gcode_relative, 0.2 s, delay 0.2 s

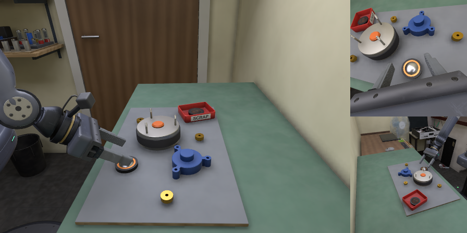R 496 -168 58, 77 6 -64, 9 -100 0, 72. Camera 496 -613 365, 25 85 -46, 95 -30 -3

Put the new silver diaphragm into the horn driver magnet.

G91 G1 X0.1 Y0.4 Z-1.8
